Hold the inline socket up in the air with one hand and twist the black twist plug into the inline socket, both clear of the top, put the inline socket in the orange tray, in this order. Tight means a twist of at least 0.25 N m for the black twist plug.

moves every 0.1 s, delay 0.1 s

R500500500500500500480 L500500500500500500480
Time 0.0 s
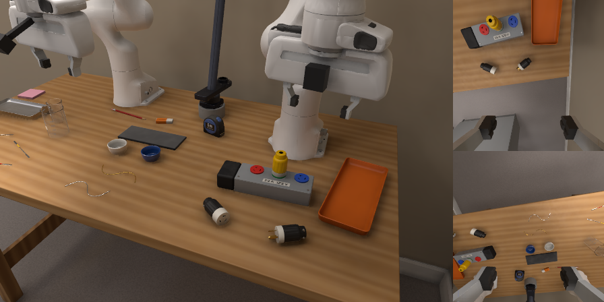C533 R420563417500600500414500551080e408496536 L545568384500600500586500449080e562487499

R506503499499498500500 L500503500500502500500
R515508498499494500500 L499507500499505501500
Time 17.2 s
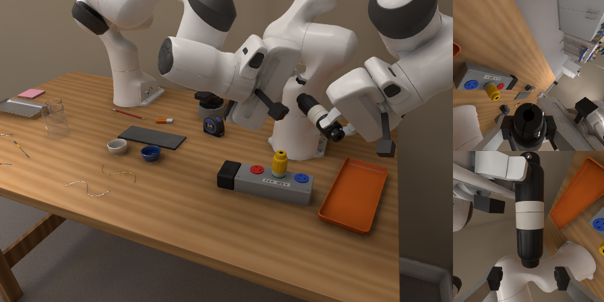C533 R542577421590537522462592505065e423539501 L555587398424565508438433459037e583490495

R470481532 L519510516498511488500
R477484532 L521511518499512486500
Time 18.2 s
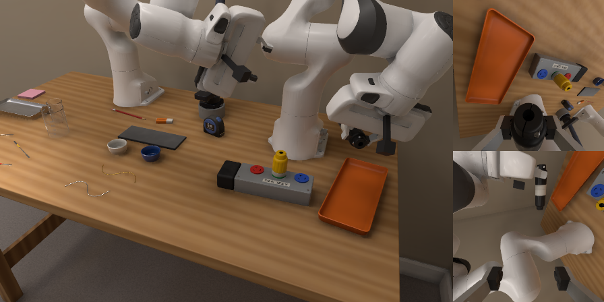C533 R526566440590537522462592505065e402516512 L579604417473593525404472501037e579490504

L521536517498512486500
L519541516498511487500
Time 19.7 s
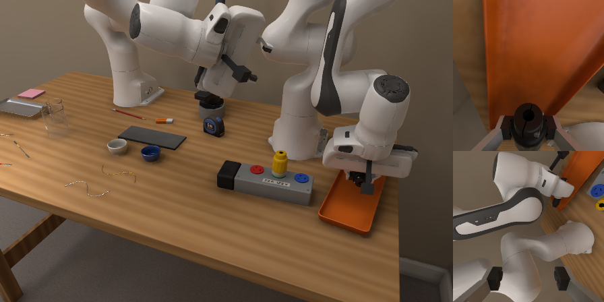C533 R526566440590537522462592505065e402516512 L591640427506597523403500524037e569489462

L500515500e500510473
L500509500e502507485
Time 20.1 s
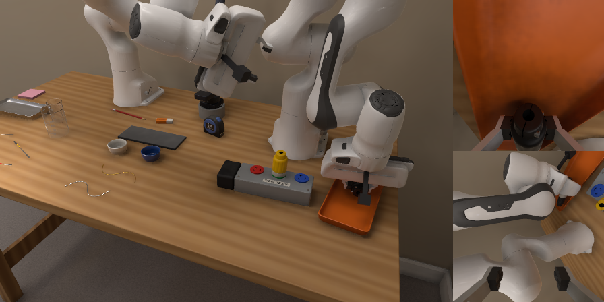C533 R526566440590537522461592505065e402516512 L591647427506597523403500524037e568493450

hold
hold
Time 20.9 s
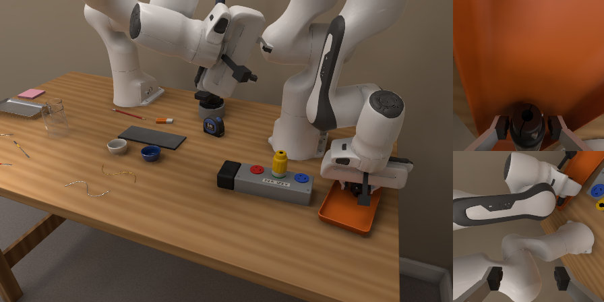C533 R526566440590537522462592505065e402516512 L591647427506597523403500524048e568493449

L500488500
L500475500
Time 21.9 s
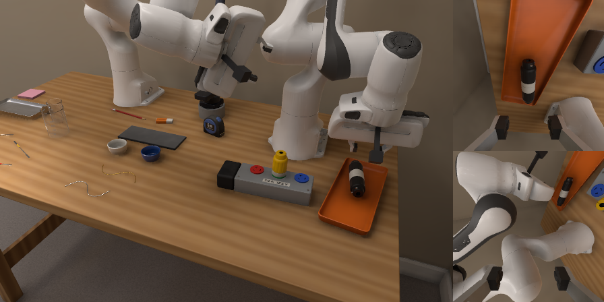C533 R526566440590537522462592505065e402517512 L591616427506597522403500524048e571488503

hold
hold
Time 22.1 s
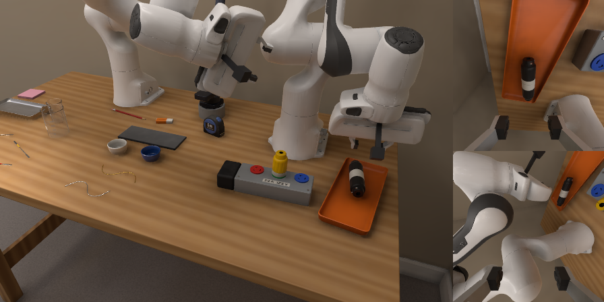C533 R526566440590537522462592505065e402516512 L591615427506597523403500524048e571489505

hold
L500500500
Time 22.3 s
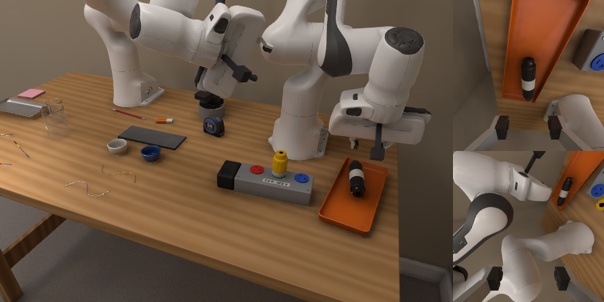C533 R526566440590537522462592505065e402516512 L591615427506597523403500524048e571489505

hold
hold
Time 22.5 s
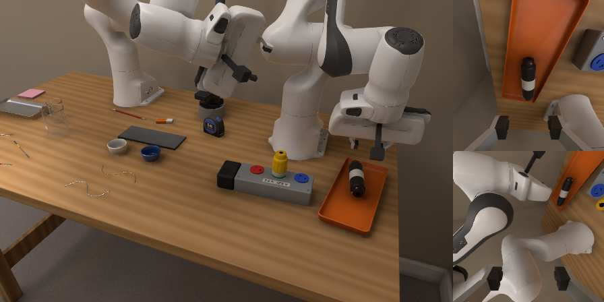C533 R526566440590537522462592505065e402516512 L591615427506597523403500524048e571489505

hold
hold
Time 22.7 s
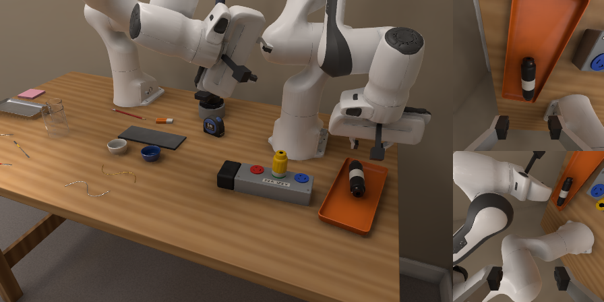C533 R526566440590537522462592505065e402516512 L591615427506597523403500524048e571489505

hold
hold
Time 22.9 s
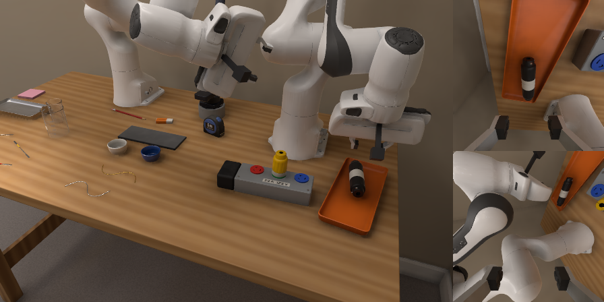C533 R526566440590537522462592505065e402516512 L591615427506597523403500524048e571489505

done
